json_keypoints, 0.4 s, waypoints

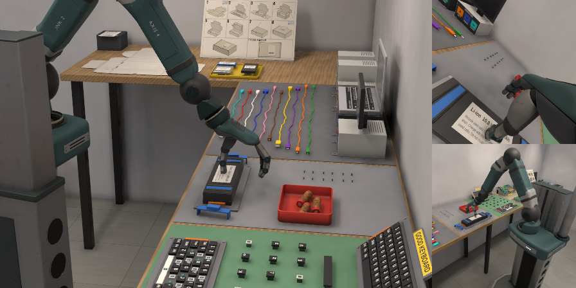R 185 -498 50, 0 -1 -100, 22 -98 1, 79, tips 14 -2 124, 21 92 125, 4 92 125. Base. Camera -1256 -999 681, 87 35 -35, 37 -93 0
{"arm": {"points": [184.8, -497.0, 170.0, 174.0, -450.0, 49.5, 195.6, -546.3, 50.4], "thumb": [14.0, -1.9, 123.7], "index": [21.0, 91.9, 125.4], "middle": [3.8, 91.8, 125.1]}, "base": [0.0, 0.0, 0.000]}

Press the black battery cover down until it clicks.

{"arm": {"points": [184.1, -494.1, 148.0, 174.5, -455.1, 27.2, 193.6, -537.4, 28.7], "thumb": [16.0, 3.8, 124.7], "index": [21.0, 92.3, 125.3], "middle": [3.8, 92.1, 125.1]}, "base": [0.2, 0.0, 0.001]}
